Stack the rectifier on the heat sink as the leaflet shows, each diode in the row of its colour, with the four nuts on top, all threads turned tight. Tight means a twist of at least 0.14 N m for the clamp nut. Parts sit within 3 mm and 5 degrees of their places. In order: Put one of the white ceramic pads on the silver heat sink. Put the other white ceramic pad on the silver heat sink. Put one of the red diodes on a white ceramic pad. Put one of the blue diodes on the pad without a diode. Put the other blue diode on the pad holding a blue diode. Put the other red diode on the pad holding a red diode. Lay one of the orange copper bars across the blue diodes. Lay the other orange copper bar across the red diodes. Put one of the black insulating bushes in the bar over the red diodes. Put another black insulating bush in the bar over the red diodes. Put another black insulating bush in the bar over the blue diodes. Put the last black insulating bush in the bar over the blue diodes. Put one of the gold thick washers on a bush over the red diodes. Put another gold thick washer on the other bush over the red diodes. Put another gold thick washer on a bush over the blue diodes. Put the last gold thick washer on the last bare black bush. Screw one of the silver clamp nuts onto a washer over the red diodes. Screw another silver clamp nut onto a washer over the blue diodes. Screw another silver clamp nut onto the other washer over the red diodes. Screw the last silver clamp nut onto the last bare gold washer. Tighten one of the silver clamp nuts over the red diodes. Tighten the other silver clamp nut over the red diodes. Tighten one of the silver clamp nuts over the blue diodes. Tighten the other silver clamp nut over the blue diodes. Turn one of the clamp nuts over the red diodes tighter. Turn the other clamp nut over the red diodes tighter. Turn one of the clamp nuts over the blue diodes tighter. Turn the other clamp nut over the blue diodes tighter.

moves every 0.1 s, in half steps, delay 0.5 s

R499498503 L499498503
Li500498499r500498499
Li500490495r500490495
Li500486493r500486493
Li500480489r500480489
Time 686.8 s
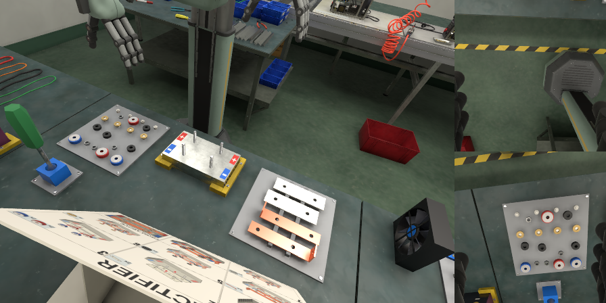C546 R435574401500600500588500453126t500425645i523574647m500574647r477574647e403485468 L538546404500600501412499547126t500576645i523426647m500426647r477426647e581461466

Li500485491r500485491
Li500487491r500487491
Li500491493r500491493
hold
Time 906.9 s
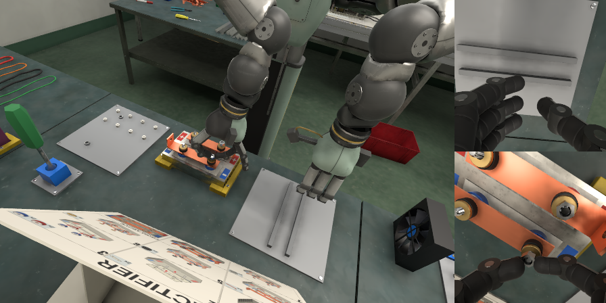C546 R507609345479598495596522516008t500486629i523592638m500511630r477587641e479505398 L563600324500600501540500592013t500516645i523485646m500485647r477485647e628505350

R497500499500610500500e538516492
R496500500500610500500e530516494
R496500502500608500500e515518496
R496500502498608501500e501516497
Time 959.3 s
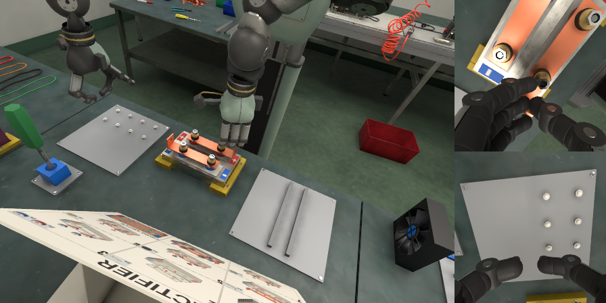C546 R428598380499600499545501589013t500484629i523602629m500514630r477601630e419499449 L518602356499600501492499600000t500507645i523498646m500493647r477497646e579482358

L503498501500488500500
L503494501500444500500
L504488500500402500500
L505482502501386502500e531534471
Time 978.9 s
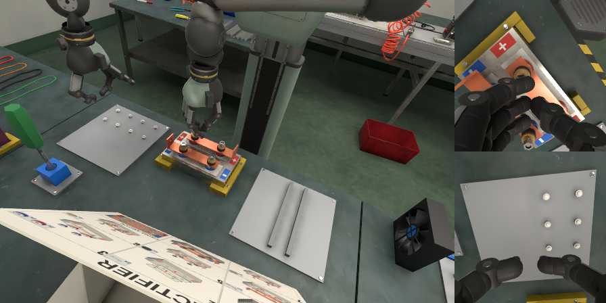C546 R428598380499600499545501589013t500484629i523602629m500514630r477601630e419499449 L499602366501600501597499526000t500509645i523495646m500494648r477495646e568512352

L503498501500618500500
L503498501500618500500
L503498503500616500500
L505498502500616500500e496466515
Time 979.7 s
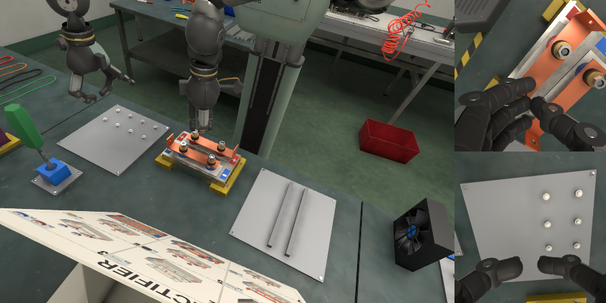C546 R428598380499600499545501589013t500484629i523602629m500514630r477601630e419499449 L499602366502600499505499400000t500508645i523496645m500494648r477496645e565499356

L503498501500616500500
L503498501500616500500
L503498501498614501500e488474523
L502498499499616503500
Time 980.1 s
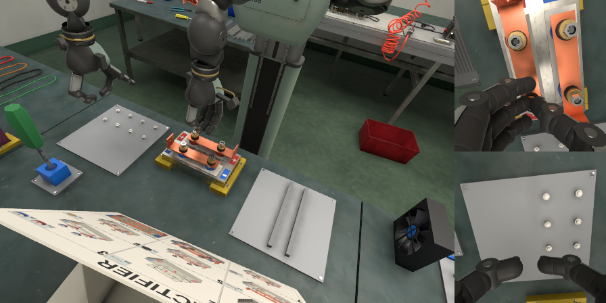C546 R428598380499600499545501589013t500484629i523602629m500514630r477601630e419499449 L499602366500600499425499434000t500508645i523496645m500494648r477496646e565492359

L502496499500616500500
L503498501500618500500e480476530
L503498501500618500500
L501498502500614500500
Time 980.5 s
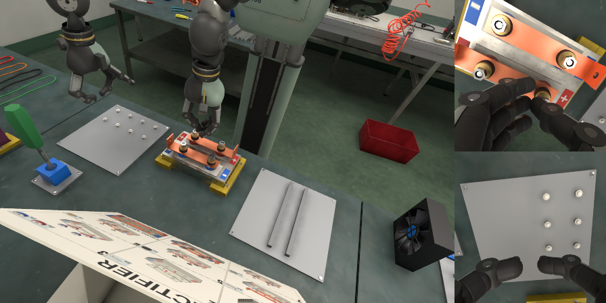C546 R428598380499600499545501589013t500484629i523602629m500514630r477601630e419499449 L499602366499600499401499516000t500508645i523496645m500494648r477496645e563485363

L501498502498612501500i500499501m500503499e485490520
L502498499499612503500t500501499i500496501m500499499r500496501
L503498501500598500500t500506500i500491501m500494499r500491501
L503498501500554500500t500508500i500490501m500491499r500489501
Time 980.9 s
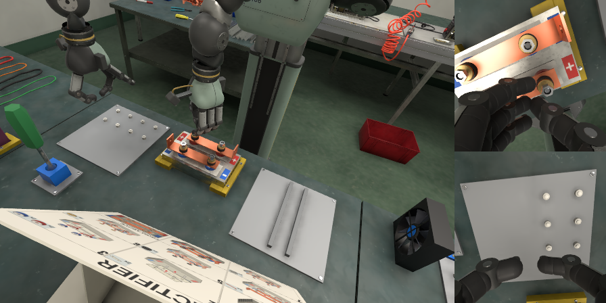C546 R428598380499600499545501589013t500484629i523602629m500514630r477601630e419499449 L499602365499600501451499587000t500508645i523496645m500494648r477496645e560479369

hold
Li500496500
Lm500498500
L503498501500482500500e507510486
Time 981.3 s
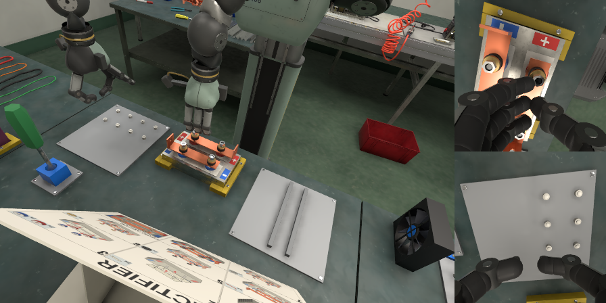C546 R428598380499600499545501589013t500484629i523602629m500514630r477601630e419499449 L499602365499600501532499595000t500509645i523494646m500493647r477495646e556475375

L503492501500436500500e525526457
L504488500500398500500e539542438
L506486499500382500500e539548438
L506488499500384500500
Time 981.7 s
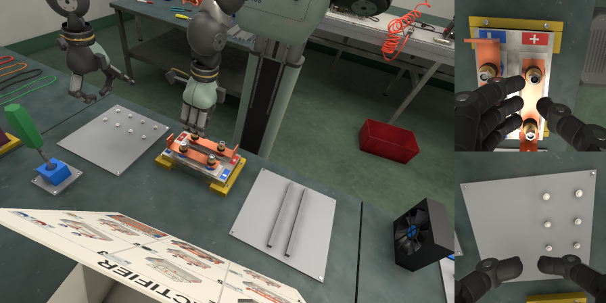C546 R428598380499600499545501589013t500484629i523602629m500514630r477601630e419499449 L499602365500600502545499589013t500516645i523486647m500485647r477485647e555474377

L503492501500382500500
L502498504500384500500
L503500503500384500500
L503500501500384500500
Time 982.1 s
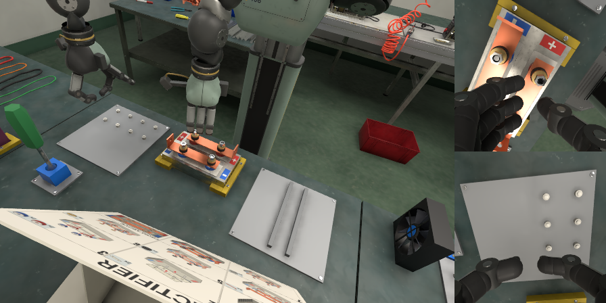C546 R428598380499600499545501589013t500484629i523602629m500514630r477601630e419499449 L499600365499600501503499600014t500516645i523485647m500485647r477485647e561479369

L503500501500384500500
L503498503503384501500e502526488
L503498503501382502500
L503498501500382500500
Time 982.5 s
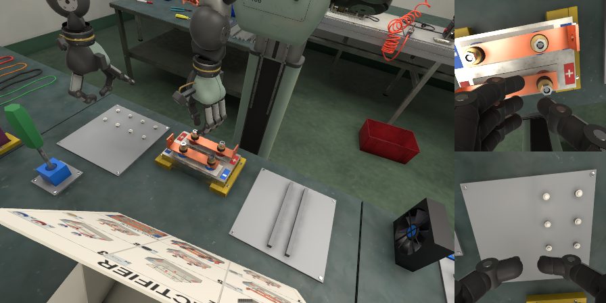C546 R428598380499600499545501589013t500484629i523602629m500514630r477601630e419499449 L499599365499600500424499565014t500517645i523485647m500485647r477485647e565486361

L501500502500384500500e493522494
L501500502500380500500
L502498504502382499500
L503498501502382499500e497514497
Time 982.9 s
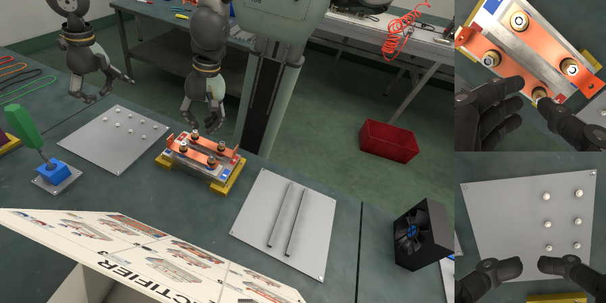C546 R428598380499600499545501589013t500484629i523602629m500514630r477601630e419499449 L499599365499600499405499470014t500517645i523485647m500485647r477485647e567493357

L503498501500382500500e494502502
L503498501500384500500e493496505
L503500501500384500500e496502502
L502498499500380500500e499508498
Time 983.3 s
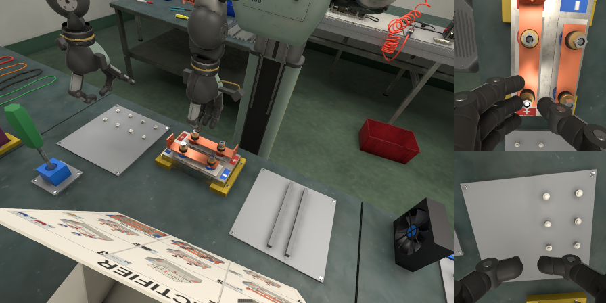C546 R428598380499600499545501589013t500484629i523602629m500514630r477601630e419499449 L499599366500600498453498412014t500517645i523485647m500485647r477485647e567498355

L502498499500382500500e499506498
L504498498500382500500e499506498
L503498501500380500500e502500499
L503500501501380502500e503506497
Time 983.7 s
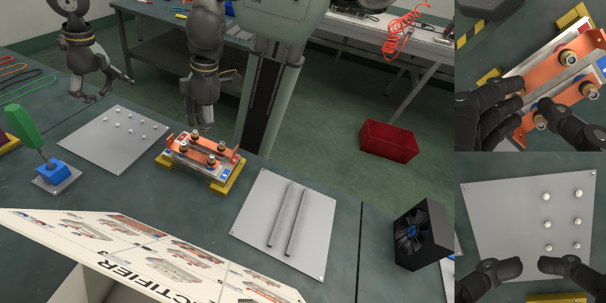C546 R428598380499600499545501589013t500484629i523602629m500514630r477601630e419499449 L499599366502600499550499413014t500517645i523485647m500485647r477485647e566500355

L503498501500384500500
L504500500500394500500
L504506500500424500500e504520494
L503508501501444502500
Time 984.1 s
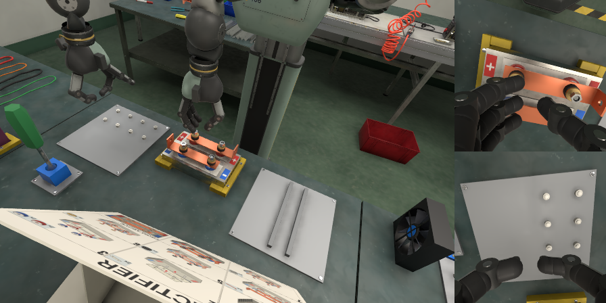C546 R428598380499600499545501589013t500484629i523602629m500514630r477601630e419499449 L499599365502600501599498486014t500517645i523485647m500485647r477485647e566501355

L503506501500454500500
L503508501500454500500e501536491
L503508501500460500500t500498500i500502500m500502500r500502500e504576485
L504506500500478500500t500495500i500505500m500505500r500505500e504562489
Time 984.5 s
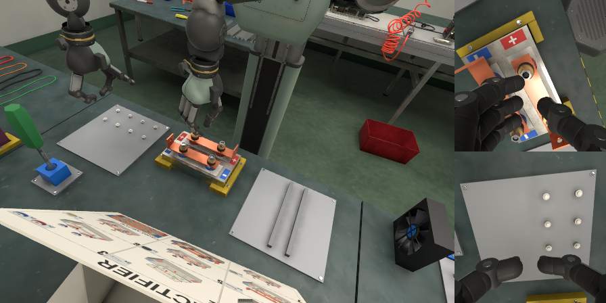C546 R428598380499600499545501589013t500484629i523602629m500514630r477601630e419499449 L499599365501600502578499562014t500517645i523485647m500485647r477485647e568504353

Lr500505500
Lt500495500i500505500m500505500r500505500
Lt500495500i500505500m500505500r500506500
Lt500495500i500505500m500505500r500506500
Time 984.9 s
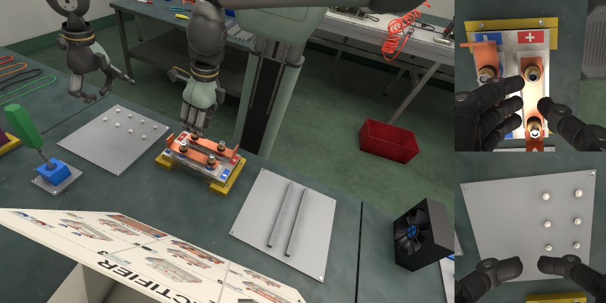C546 R428597380499600499545501589013t500484629i523602629m500514630r477601630e419499449 L499601365500600502551499586014t500516645i523485647m500485647r477485647e569509352

Lt500495500i500505500m500505500
L503498501500502500500t500497499i500502499m500502499r500502499
L503498501500506500500t500493497i500504498m500504498r500504498
L503498501500520500500t500494498i500503499r500503499e495484504
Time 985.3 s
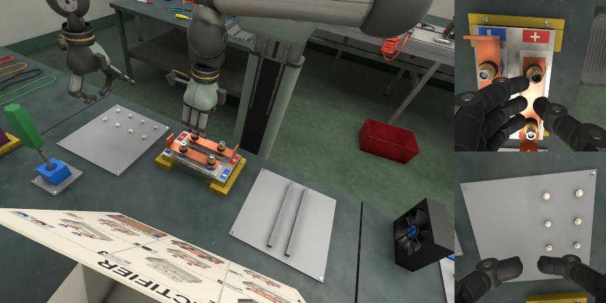C546 R428598380499600499545501589013t500484629i523602629m500514630r477601630e419499449 L499602365500600502546499589004t500512645i523490647m500490647r477490647e569517350

L503498501500560500500t500497499i500501500m500504499r500501500
L503498503500598500500m500504499
L502498504500614500500
L501498502501616502500
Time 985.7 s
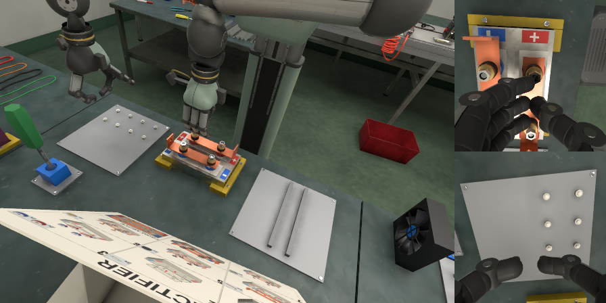C546 R428598380499600499545501589013t500484629i523602629m500514630r477601630e419499449 L499602365500600502547498588000t500508645i523495646m500493647r477495646e569517350

L503498501501616502500e492472508
L503498501498616501500
L503498501498616501500
L502498504500618500500
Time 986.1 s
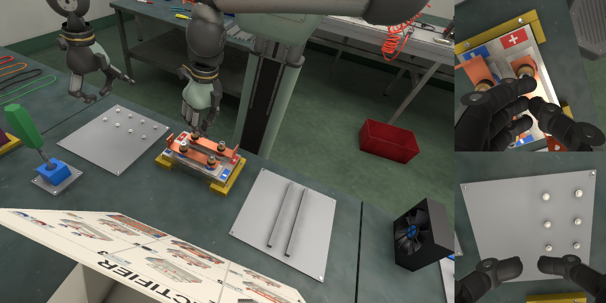C546 R428598380499600499545501589013t500484629i523602629m500514630r477601630e419500450 L499602366501600502585498552000t500507645i523497646m500493647r477497646e568513351

L503498503500618500500e492470512
L503498501500620500500
L503496501500618500500
L503498503500616500500e495470513
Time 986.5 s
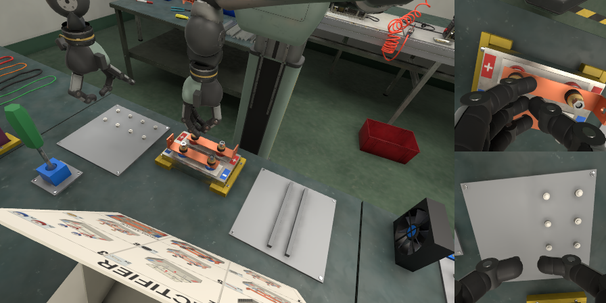C546 R428598380499600499545501589013t500484629i523602629m500514630r477601630e419499449 L499602366502600500594499467000t500507645i523497646m500493647r477497646e567507353

L503498503500616500500
L504498500498618501500
L504498500499618503500e496470515
L504498500500618500500m500503499
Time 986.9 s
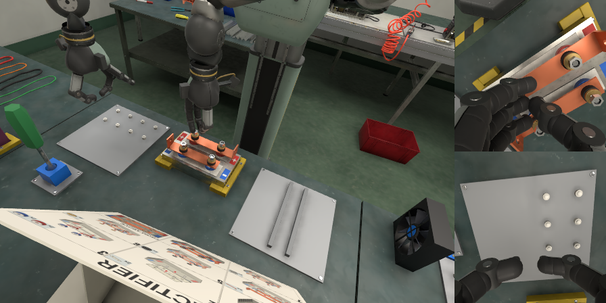C546 R428598380499600499545501589013t500484629i523602629m500514630r477601630e419499449 L499602366502600499533499405000t500507645i523497646m500493647r477497646e565501355

L502498499500614500500
L503498501500616500500
L503498501500616500500e490470522
L503498501498618501500
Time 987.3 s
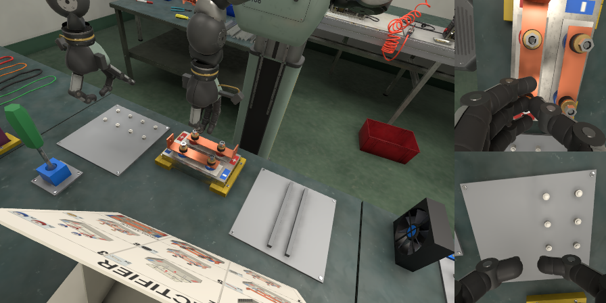C546 R428598380499600499545501589013t500484629i523602629m500514630r477601630e419499449 L499602366500600498447499415000t500507645i523497646m500493647r477497646e565494358

L503498501498616501500
L502498499500616500500
L502498499500616500500
L502498499501614502500e482476529
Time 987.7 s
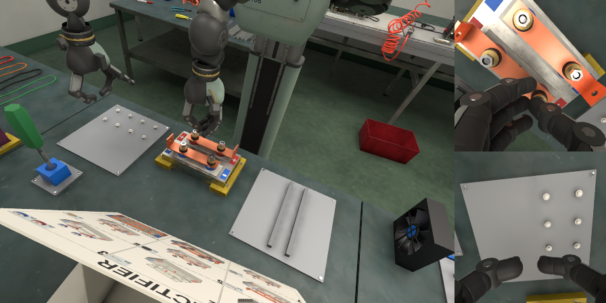C546 R428598380499600499545501589013t500484629i523602629m500514630r477601630e419499449 L499602366499600499403499476000t500507645i523497646m500492647r477497646e564487362

L503498501500616500500
L503498501498612501500t500498499e483488522
L501498502498614501500t500501499i500497500m500501499r500497500
L501498502500604500500t500506500i500492501m500496500r500492501
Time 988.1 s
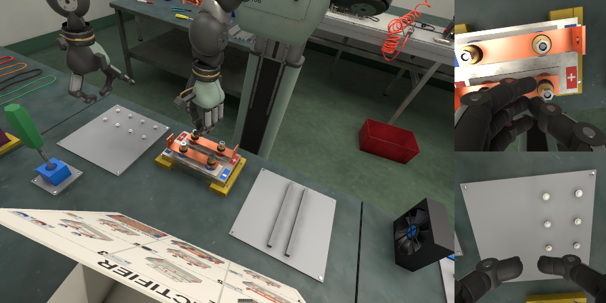C546 R428598380499600499545501589013t500484629i523602629m500514630r477601630e419499449 L499602365499600500428499569000t500507645i523497646m500492647r477497646e561481367

L503498501500568500500t500510500i500489501m500492499r500489501
hold
Lt500505500i500494500r500494500
Lm500498500
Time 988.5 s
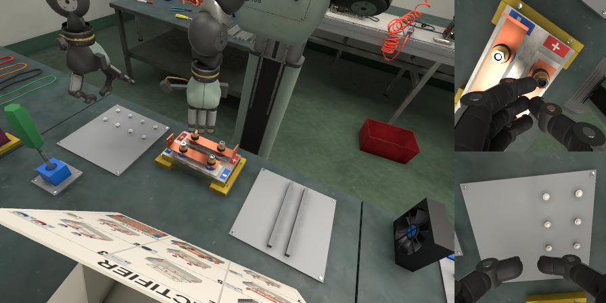C546 R428598380499600499545501589013t500484629i523602629m500514630r477601630e419499449 L499602365499600501506499600000t500507645i523497646m500492647r477497646e557476374

L503498501500492500500t500501500
L503494501500450500500e521522463
L503488501501406502500e542540434
L506482499501388502500e543548434
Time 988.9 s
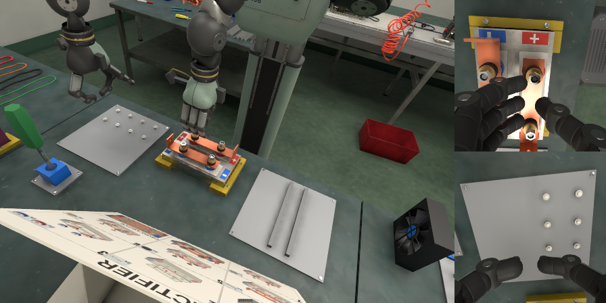C546 R428598380499600499545501589013t500484629i523602629m500514630r477601630e419499449 L499602365500600501546499589012t500515645i523487647m500486646r477487647e555474378

L506478499502384499500e532538454
L504478498502384499500
L500480500500380500500
L499488498500384500500
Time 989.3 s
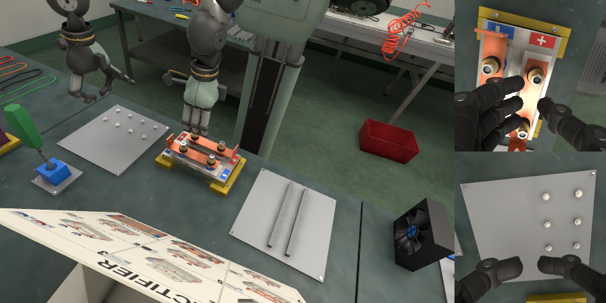C546 R428598380499600499545501589013t500484629i523602629m500514630r477601630e419499449 L499601366500600501530499595014t500516645i523485646m500485646r477485647e557476374

L499496494502384499500
L498498490502380499500
L497500488500382500500
L495500489500384500500e492528491
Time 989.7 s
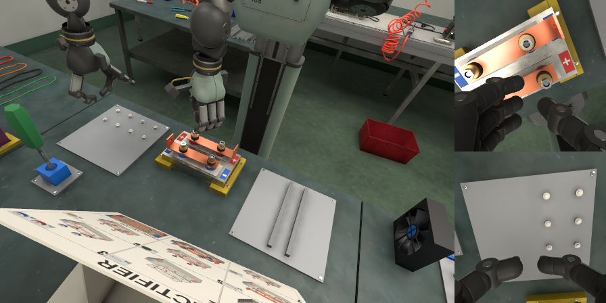C546 R428598380499600499545501589013t500484629i523602629m500514630r477601630e419499449 L499596365498600501436498577014t500517645i523485646m500485646r477485647e565483363

L494498487500382500500e489522496
L494498485500380500500e488522497
L494498485500384500500e489526496
L496498485500382500500e488526497
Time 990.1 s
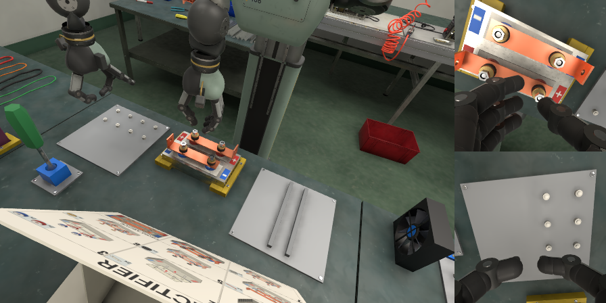C546 R428598380499600499545501589013t500484629i523602629m500514630r477601630e419499449 L498595363499600499400499499014t500517645i523485646m500485646r477485647e567490359

L495498483500382500500e486514502
L493498483500382500500e485508504
L494498485500382500500e487506506
L496498486500382500500e491506504
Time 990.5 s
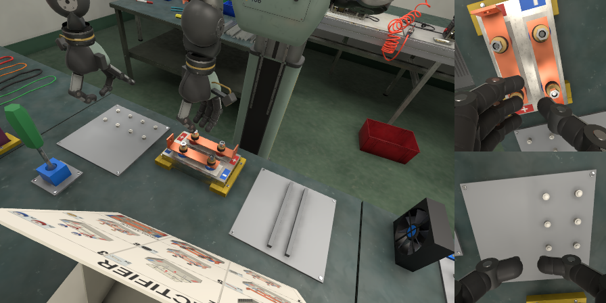C546 R428598380499600499545501589013t500484629i523602629m500514630r477601630e419499449 L496595360500600498438499421014t500517645i523485646m500485646r477485647e566495357

L496498486500382500500e491504504
L497498488501382502500e492506501
L499500492501384502500e494506501
L500502496500382500500e497516497
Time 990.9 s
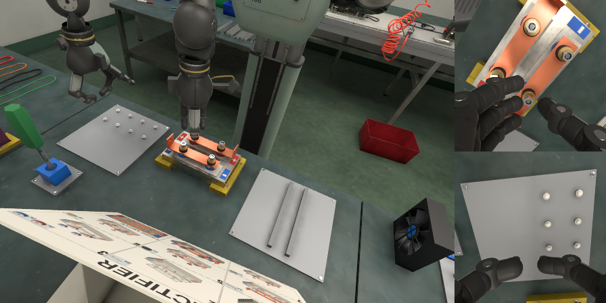C546 R428598380499600499545501589013t500484629i523602629m500514630r477601630e419499449 L494595356501600499523499403014t500517645i523485646m500485646r477485647e564498357

L501506497500384500500e497516497
L502512499500384500500e499522494
L504516498500384500500e502536488
L504522500501382502500e505540487
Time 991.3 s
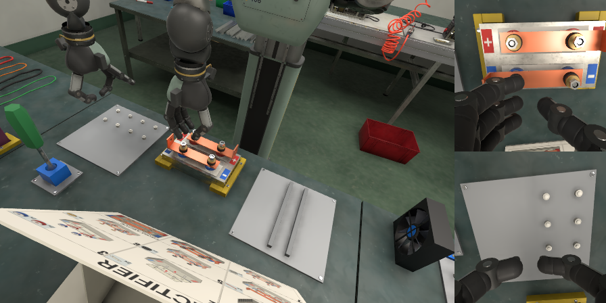C546 R428598380499600499545501589013t500484629i523602629m500514630r477601630e419499449 L493595353502600500591499458014t500517645i523485646m500485646r477485647e563499357

L504522500501388502500t500499500i500501500m500501500r500502500
L504512500500432500500t500495500i500505500m500504500r500505500
L503504501e494502502
Lt500495500i500505500m500505500r500505500e493492505
